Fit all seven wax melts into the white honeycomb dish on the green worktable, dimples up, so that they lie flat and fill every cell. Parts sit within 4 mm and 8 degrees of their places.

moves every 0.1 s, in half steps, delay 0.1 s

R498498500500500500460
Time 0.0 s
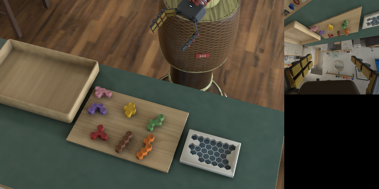C552 R519766520435541436572504430132e562659634

R496498500502502496460
R492498500504502492460
R480500499507506482500
R466502498511512471500
R450506494512518461460
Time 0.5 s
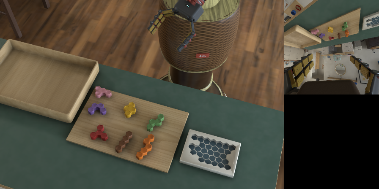C552 R515766520439553441568498427121e565655632

R438518491514524453460
R438524491512526457460e500454412
R447524490508522466462
R458520496507518472500
R462520500507518474500e466468423
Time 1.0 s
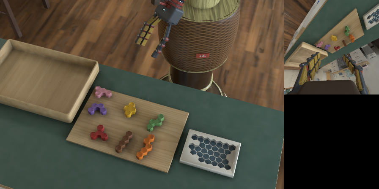C552 R501772517453578459548484414075e565642610

R464520498505518478500
R470518497503514482500
R474520499503512484500
R474518499503514486500
R476518499503514486500
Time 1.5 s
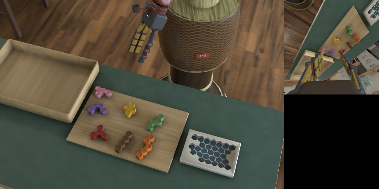C552 R492778516463587468532480408065e553635592

R476518499503512484500
R472522497501514484500e452498450
R464530496501518484500
R460530496501520482500
R458534496501522482500
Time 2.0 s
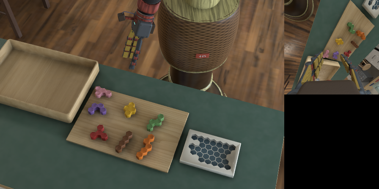C552 R485785515472592474516478404065e542634580

R448544492501528482500
R434556493501536480500
R426566491503542480500
R423568490507544480500
R430564491511540479500
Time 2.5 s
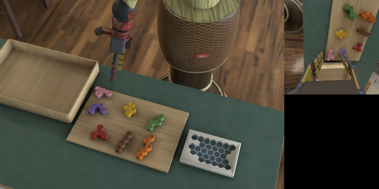C552 R467801512484597484481481404065e522644565

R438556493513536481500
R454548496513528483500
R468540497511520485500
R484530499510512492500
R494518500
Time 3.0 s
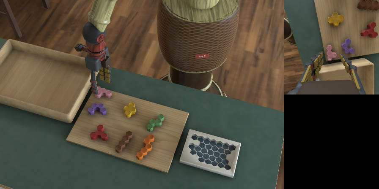C552 R453816510499600499453498412065e503661553

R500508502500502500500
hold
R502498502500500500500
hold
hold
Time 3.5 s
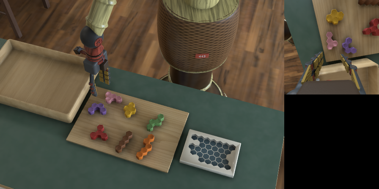C552 R453819510500600500452500412065e500664551

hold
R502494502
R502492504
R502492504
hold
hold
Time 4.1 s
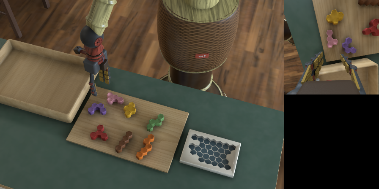C552 R453818510500600500452500412065e500663552

R502492502
R504488502
R506482500
R512478497500500500477
R526480491
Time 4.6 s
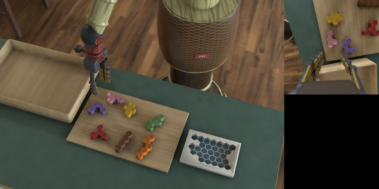C552 R454815510500600500452500412065e502662552

R543486484500502500500
R557498477
R563508473500502500500
R555518477
R539522484
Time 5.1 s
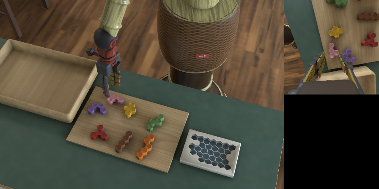C552 R468816504499600501451500413043e509660548

R524520493
R510512500
R504504502
R502500502
hold
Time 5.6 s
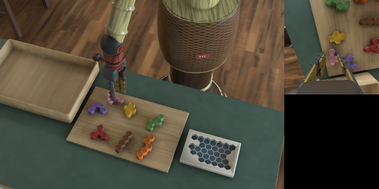C552 R471820502500600500451500413042e509662545

R502496502500502500500
R502496502
hold
R502498502
R502506502
R502514500498498500500
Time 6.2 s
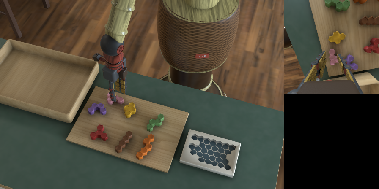C552 R471821502500600500450500413042e509663545

R502518500
R500516500498500500495
R500510500
R502504502
R502500502
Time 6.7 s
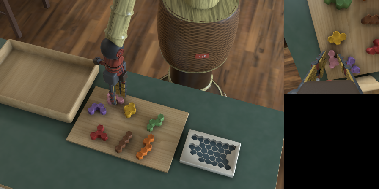C552 R471825502500600499450500413042e507665543

hold
hold
R502496502500500500479
hold
hold
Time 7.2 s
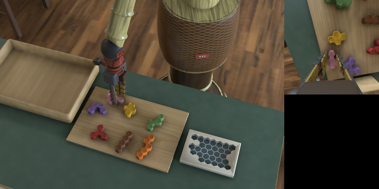C552 R471826502500600499450500413027e507666543

hold
hold
hold
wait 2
R502490502
R502482502
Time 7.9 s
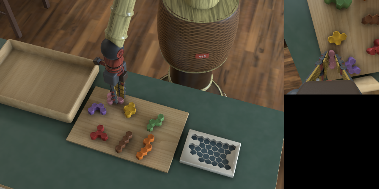C552 R471825502500600499450500413024e507665543

R502470502
R504462502
R512456495494500504500
R526456489490498508500
R545458476485498513500
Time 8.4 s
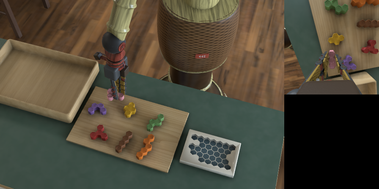C552 R472817501498600496451496413024e511660546

R564466465481498515500
R586478456479496513490
R600488449476494509500
R605494443478494505500
R607496443482494503500
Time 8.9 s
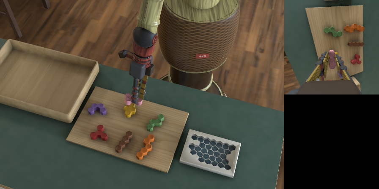C552 R494811489487597478455474414024e526652548

R611496441488494499500
R615496441494494494500
R615496439498494492500
R617496438498494492500
R617496440496494494500
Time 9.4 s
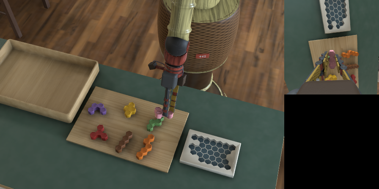C552 R526811471492595469459469414024e544652540

R617496440498494494500
R615500441502494492500
R615504441508492492500
R613508443516492493500
R610510445522494493500
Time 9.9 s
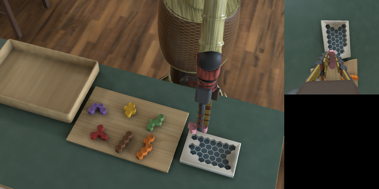C552 R553812457498596472463474411024e557656533

R598512451526496495500
R582512458526496497500
R559510471524496499500
R537508482520498499500
R518506493512500497500
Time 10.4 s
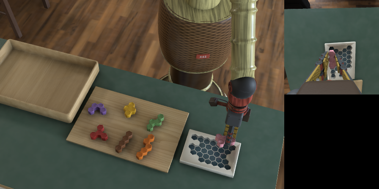C552 R576817445500600497466497406024e570669519

R504502498504500498500
R498498500
R498496502500500500500
hold
hold
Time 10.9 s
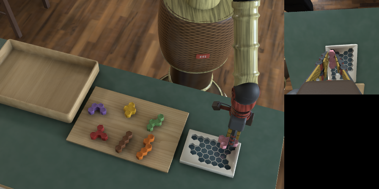C552 R577817445501600500466500406024e570671518

hold
hold
R496498502
R494498502
hold
hold
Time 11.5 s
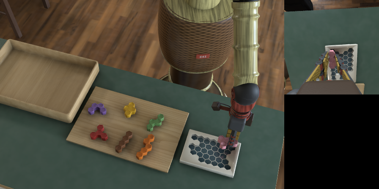C552 R577818444501600500466500406024e570671518

hold
R498498502
R496502500
R496506500
R496508500500498500500
R498508502
R498508502
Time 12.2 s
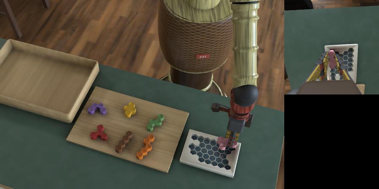C552 R576820444500600500466500406024e570673516

R496508500498500502500
R496508500
R498508502
R498508502
R498508502
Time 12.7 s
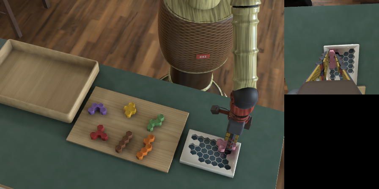C552 R576823444499600499467499406024e570674515

R498506502
R498504502
hold
hold
hold
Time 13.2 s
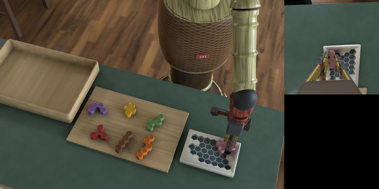C552 R576825444500600499467499406024e570676514

R498498502500500500510
R498498502500500500507
hold
hold
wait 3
R498490502
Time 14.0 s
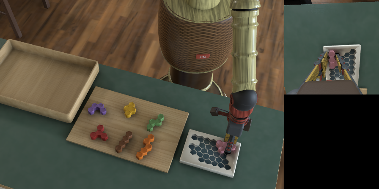C552 R576825444500600499467499406031e570676514

R498482502
R496470502498502498500
R494460504496504498522
R480452509488516499500
R463450514482530497500
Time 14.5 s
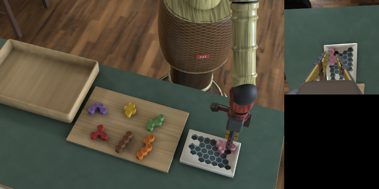C552 R574817445500600495461495408031e569669519

R443452521476548493500
R425460527474564491500
R409474534475576487500
R401484535477584485500
R398494537483586483500
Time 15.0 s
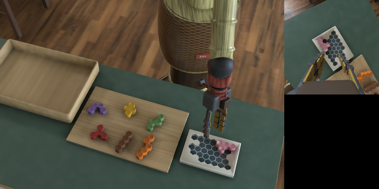C552 R554809452499596472414484451053e558656533

R398498537489586480500
R396504539497586480500
R396510539503586478500
R398516541511588477500
R400522541517586479500
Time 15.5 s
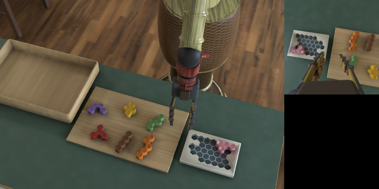C552 R529811461494596471403501523053e547655536

R408524536523578481500
R419524534525570483500
R437522527524556489500
R459520520522538493500
R479514513516522495500
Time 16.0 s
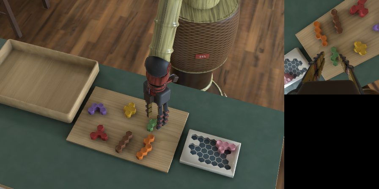C552 R506818470499600496439502579053e531664531

R492508506
R500502502502502500500
hold
R502498502
hold
hold
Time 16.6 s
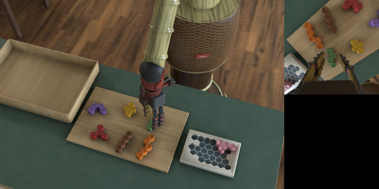C552 R505820471500600500443500582053e530666529

hold
hold
R506496502
hold
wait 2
R500506502500498502500
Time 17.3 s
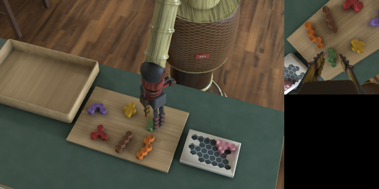C552 R505820470500600500443500582053e530666529

R498514502
R500518502500498500500
R500516502500498500494
R500510502
R502504502
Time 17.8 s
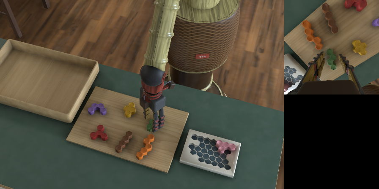C552 R505825471500600501441499581053e529669527

R502500502
hold
hold
R502496502500500500479
hold
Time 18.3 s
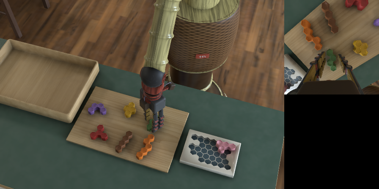C552 R505826471500600500441499581046e529669526

hold
hold
hold
hold
hold
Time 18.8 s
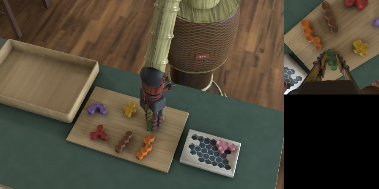C552 R505825471500600500441499581034e529669526

hold
R500490502
R500482502
R502470502
R504460500498502502500
R514454493490504504500
R526456489484504505500
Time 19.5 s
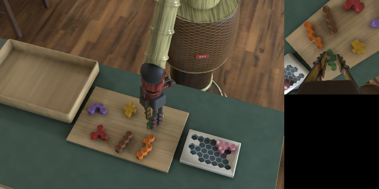C552 R505819470499600499442500581034e532664531

R545460476476508505500
R564466461472514505500
R586478448470518501500
R601488441472520497500
R607498437480522491500
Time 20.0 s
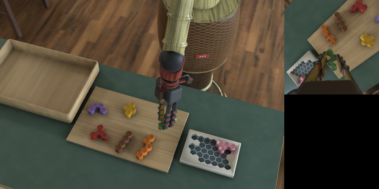C552 R522811460493597476452518586034e544657534

R609500437489522486500
R609506437503522486500
R607510439515520485500
R600512445523518487500
R586514456528518491500
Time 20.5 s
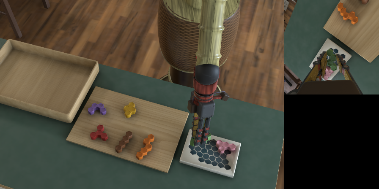C552 R551814442498598478472520594034e558665523

R561512467528514493500
R539510480524508495500
R518506491516504497500
R506504500508502500500
hold
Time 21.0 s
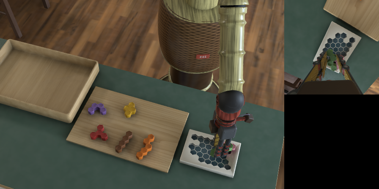C552 R563817435500600500482500598034e563676514

hold
hold
hold
hold
R496498502
R494498502
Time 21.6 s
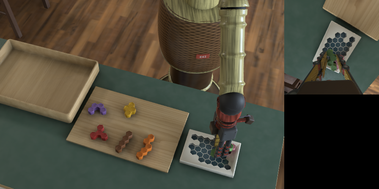C552 R564818435500600500482500598034e563676514

hold
hold
hold
R500498502
R500502502
R500506504
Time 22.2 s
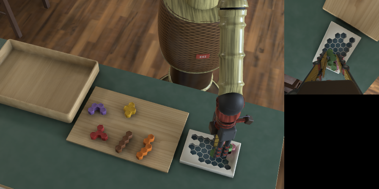C552 R563818435500600500482500598034e563677514

R500508502
R500508502
R500508502
R498508502
R498508502
